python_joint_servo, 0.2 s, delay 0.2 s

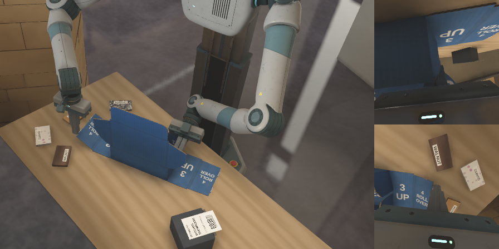R joints 57 42 -80 90 65 -78 41, 601 -278 54, 0 -1 -100, 14 -99 1, 0. L joints 54 21 -125 109 -20 -106 -55, 539 119 64, 92 13 -37, -14 99 0, 2. Torso joints 867. Base. Camera 1376 526 1262, -63 -28 -72, -50 86 10
right.servo_j([0.991, 0.725, -1.393, 1.566, 1.128, -1.361, 0.713])
right.gripper.move(0.000)
left.servo_j([0.941, 0.364, -2.178, 1.901, -0.351, -1.842, -0.955])
left.gripper.move(0.002)
torso.move(0.867)
base.move(0.000, 0.000, 0.000)

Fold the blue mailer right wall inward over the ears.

right.servo_j([1.037, 0.701, -1.397, 1.642, 1.154, -1.420, 0.798])
left.servo_j([0.942, 0.363, -2.179, 1.899, -0.349, -1.832, -0.957])
left.gripper.move(0.000)
